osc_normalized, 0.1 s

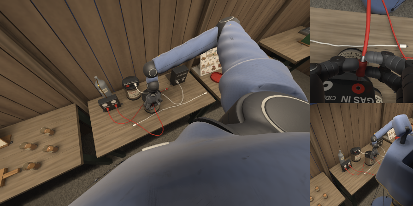R 506 -211 228, -1 0 -100, -3 100 0, 8, tips 0 -15 156, 15 15 159, -15 16 159. Base. Head -26 58. Camera 120 -35 970, 47 -23 -85, -44 -90 0

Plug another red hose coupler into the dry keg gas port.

[0.006, -0.004, -0.003, 0.000, 0.000, 0.000, 1.00, 0.000, 0.000, 0.000, 0.000, 0.000, 0.000, 0.000, 0.000, 0.000, 0.000, 0.001, 0.001, 0.000, 0.000]
